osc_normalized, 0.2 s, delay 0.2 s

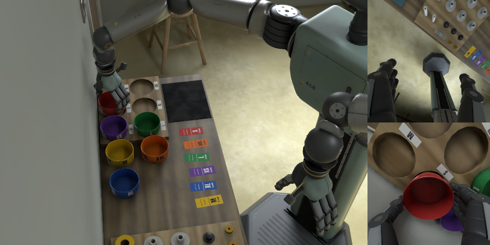R 463 -673 892, 1 1 -100, -29 96 0, 92, tips 0 -56 145, 23 49 147, 0 53 146, -23 49 147. L 448 185 1183, 0 0 -100, 0 -100 0, 126, tips 0 76 145, 23 -74 147, 0 -74 147, -23 -74 147. Base. Camera 1073 473 2172, -43 -51 -74, -76 65 0

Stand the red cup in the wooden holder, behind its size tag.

[-0.001, -0.002, -0.031, 0.000, 0.000, 0.000, -0.23, 0.000, 0.000, 0.000, 0.000, 0.000, 0.000, 0.000, 0.000, 0.000, 0.000, 0.000, 0.000, 0.000, 0.000, 0.000, 0.000, 0.000, 0.000, -1.00, 0.000, 0.000, 0.000, 0.000, 0.000, 0.000, 0.000, 0.000, 0.000, 0.000, 0.000, 0.000, 0.000, 0.000, 0.000]
